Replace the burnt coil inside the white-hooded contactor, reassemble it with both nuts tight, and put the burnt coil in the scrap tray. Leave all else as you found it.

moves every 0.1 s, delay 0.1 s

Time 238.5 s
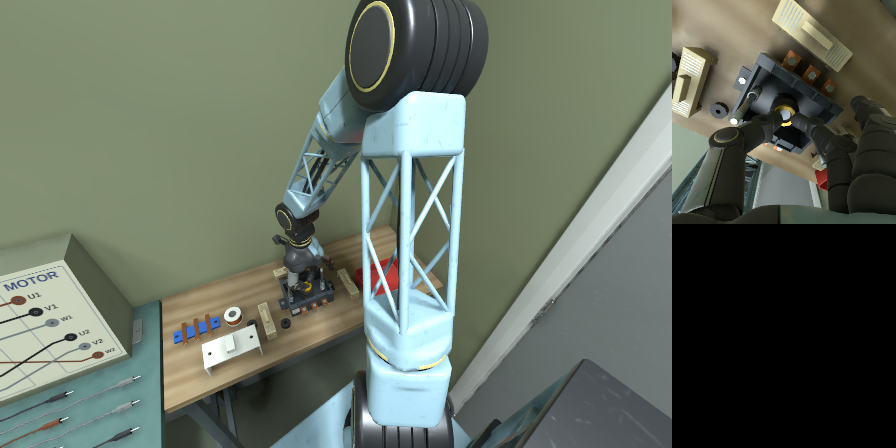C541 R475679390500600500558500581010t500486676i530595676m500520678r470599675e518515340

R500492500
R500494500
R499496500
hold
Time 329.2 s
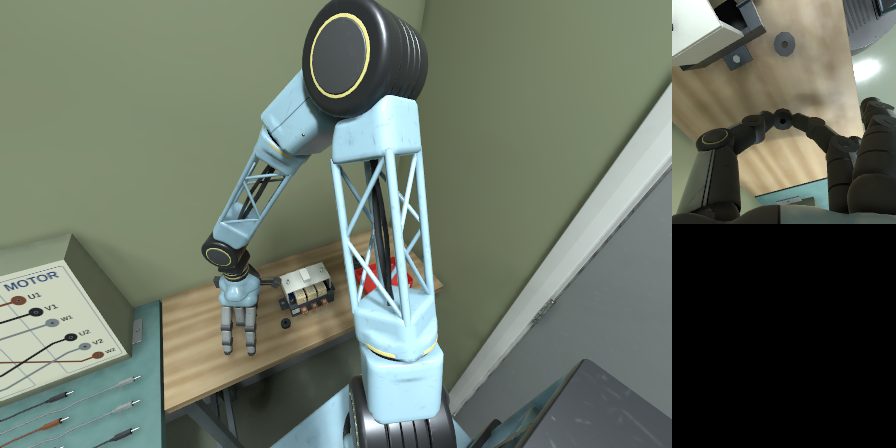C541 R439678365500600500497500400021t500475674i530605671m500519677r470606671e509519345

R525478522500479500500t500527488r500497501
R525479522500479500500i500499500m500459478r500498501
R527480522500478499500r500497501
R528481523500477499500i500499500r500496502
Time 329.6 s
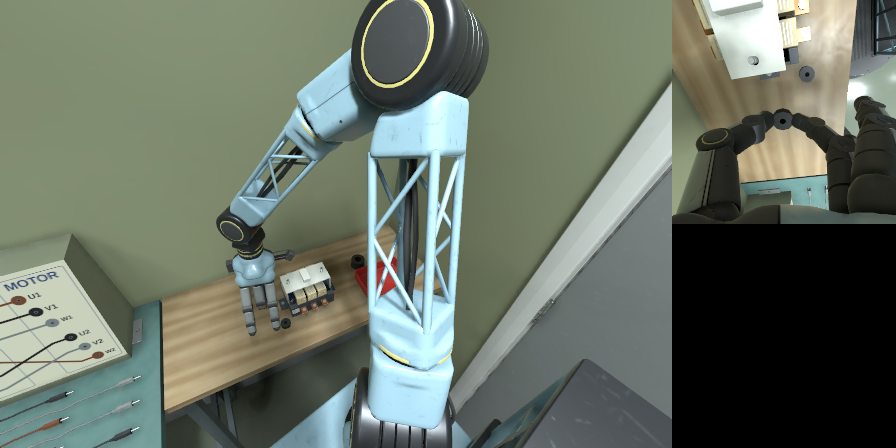C541 R449668373499600500524500403021t500475674i530599675m500519677r470600674e522515341

R528483524500477500500t500527489i500497501m500460478
R526487521500479500500r500497501
R521494517501483500500t500526489i500497501
R513500511501489500500
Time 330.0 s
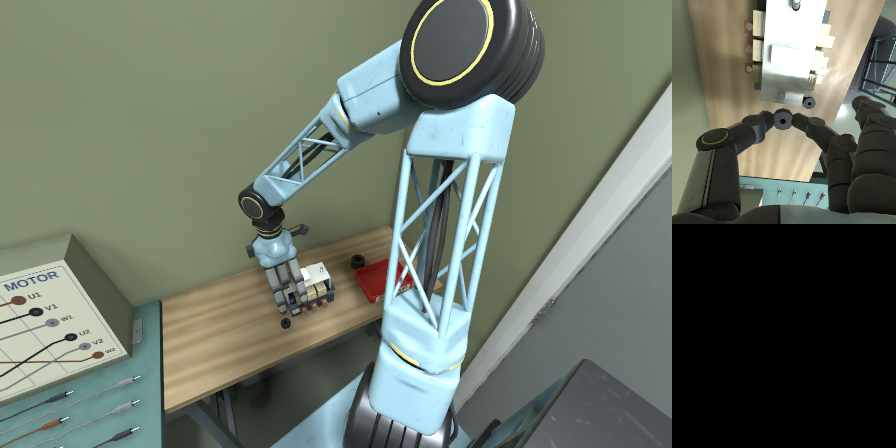C541 R460661382500600499553500415021t500476674i530597676m500519677r470596676e535515338

R505504505m500461479
R501505501500499499500
hold
hold
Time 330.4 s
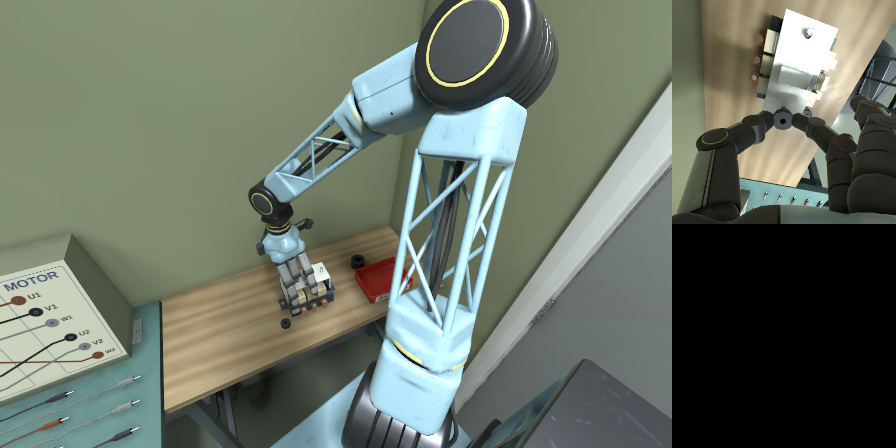C541 R463662385500600500561500421021t500476675i530595676m500519677r470595676e538517340

R500500500
hold
hold
hold
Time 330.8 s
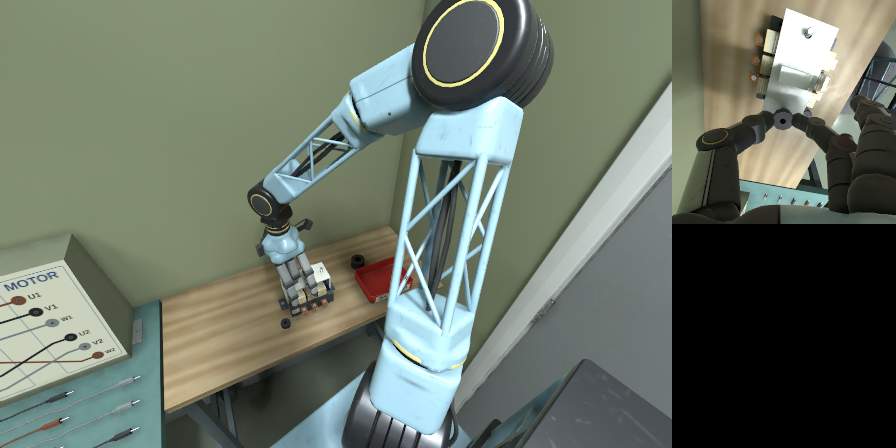C541 R463662385500600500561500421021t500476675i530595676m500519677r470595676e537517340

R502501500
R502503499
R502504499
R500505500
R500507500
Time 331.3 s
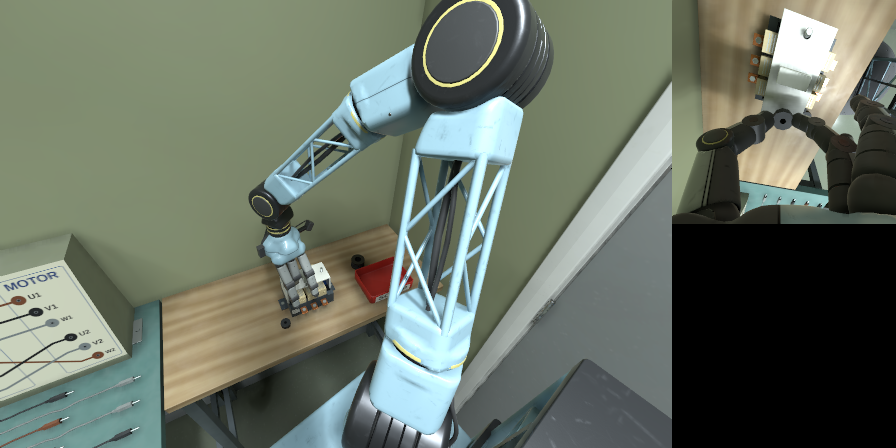C541 R464663384500600500561500421021t500476675i530595676m500519677r470595676e537517341

R500509500
R500508500
R500505500500501500500
R500502500500510500500
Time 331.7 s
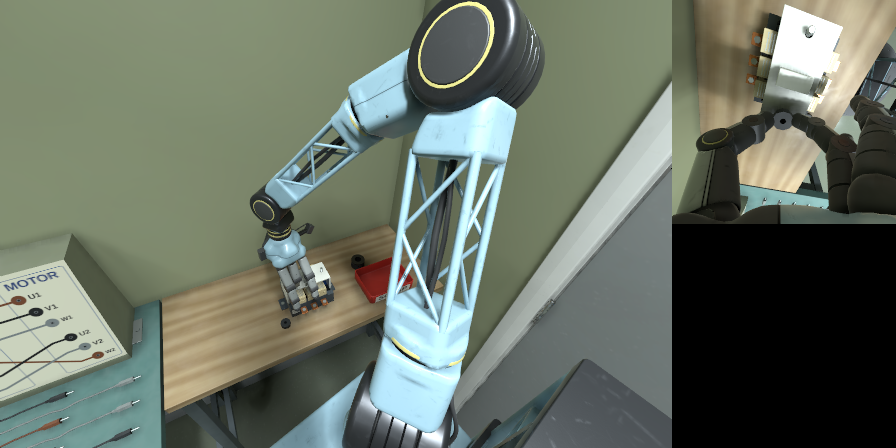C541 R464666385500600500561500421021t500476675i530595676m500519677r470595676e537518343

R500501500500521500500
R500501500500535500500
R500501500500546500500
R500501500500553500500
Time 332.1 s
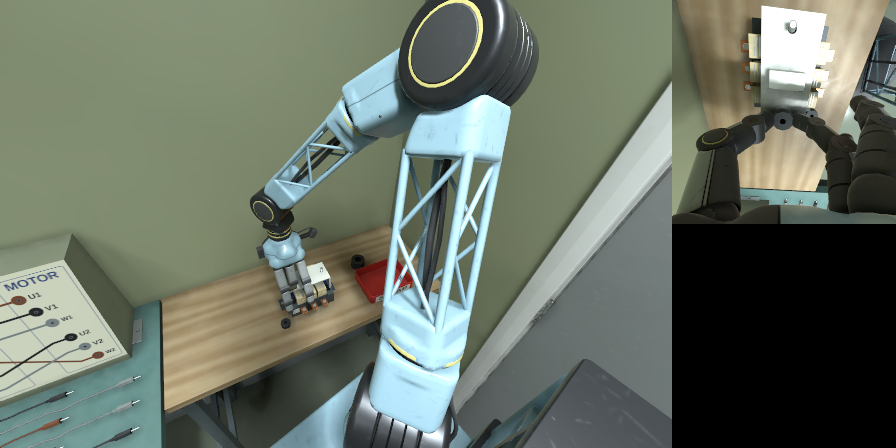C541 R464667385500600500538499408021t500475675i530595676m500519677r470595676e533517341

R501501500500555500500
R501501500500555500500
R501501500500553500500
R501501501500552500500
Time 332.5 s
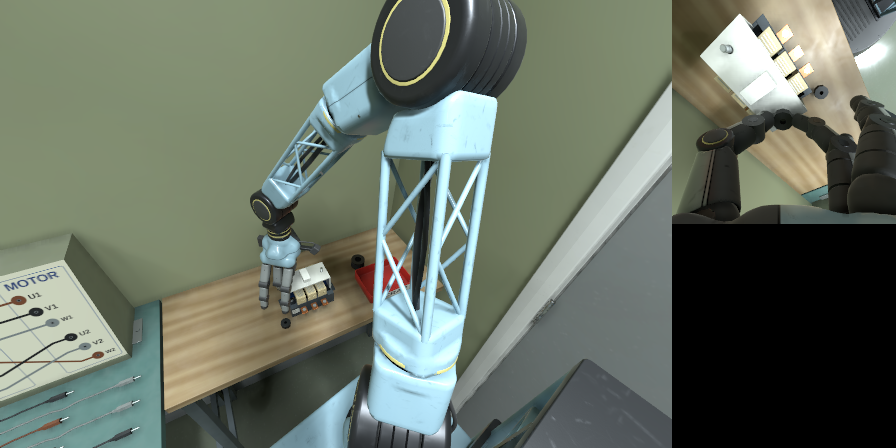C541 R464667385500600499466499406021t500475675i530595676m500519677r470595676e524513335

R502501500500552500500
R502501500500552500500
R502501500500552500500
R502501500500551499500t500525490
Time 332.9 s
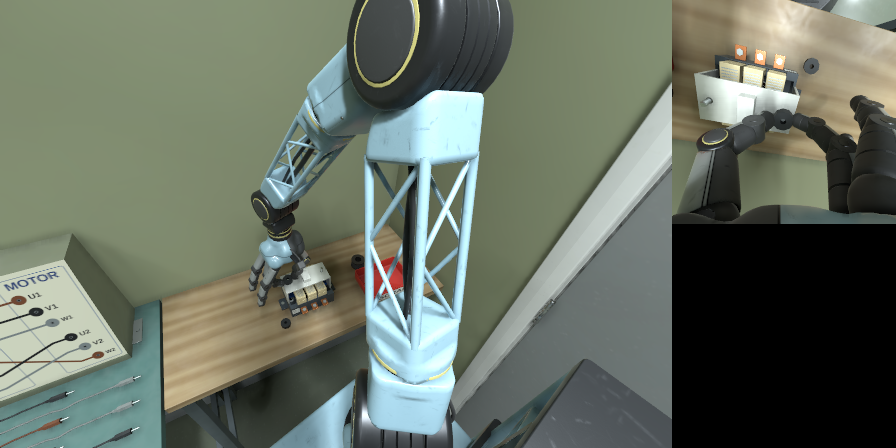C541 R464667385499600500412499452021t500476675i530595676m500520677r470595676e518511331

R502501500499550499500
R502501500499550500500t500524490m500461480
R502501500500550500500
R502501499500550500500
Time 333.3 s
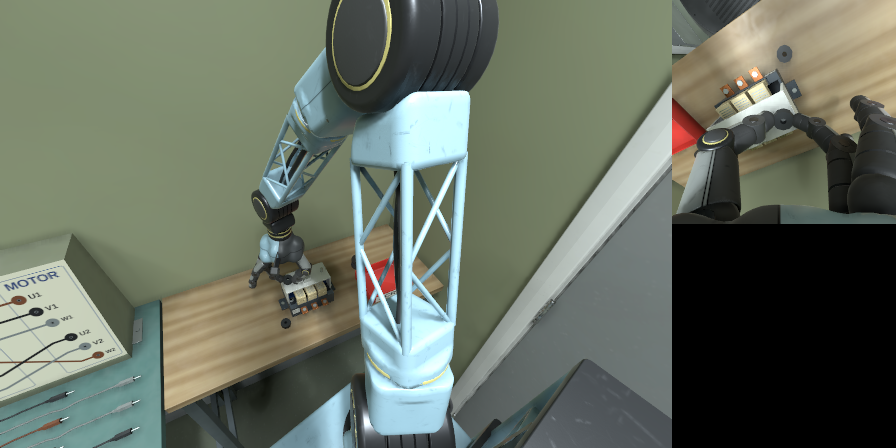C541 R464667385499600499402499520021t500476675i530595676m500520677r470595676e513510328

R502501499499549500500t500523491m500462481e493499496
R502501499499549500500m500463481
R502501499499548499500t500522491
R502501499499548499500
